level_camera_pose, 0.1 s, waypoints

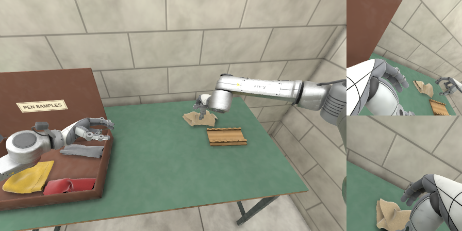R 137 539 596, -12 98 18, -1 -19 98, 59, tips 12 13 134, 25 88 135, 7 88 135, -11 44 71. L -250 450 386, 94 34 6, 12 -17 -98, 49, tips 13 -18 134, 26 -83 135, 7 -84 135, -11 -43 71. Base. Camera 1511, 0 69 73, 100 0 0
R534635399488598518499481598059t500500500i500500500m500500500r500500500 L438612346594534506512483402049t500500500i500500500m500500500r500500500 B500500500

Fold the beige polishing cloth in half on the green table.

R529642412486597518493480598059r500500499 L438612347594534506512483402049r500500499
